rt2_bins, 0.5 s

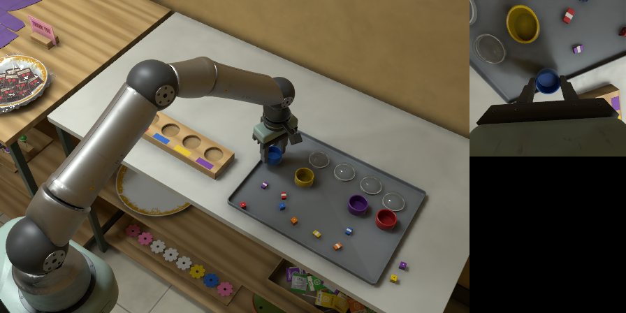R 640 -195 44, 0 0 -100, -92 38 0, 49. Base. Camera -219 -618 1181, 54 34 -77, 54 -84 1

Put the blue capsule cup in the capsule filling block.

0 108 205 152 128 128 128 157 128 128 128
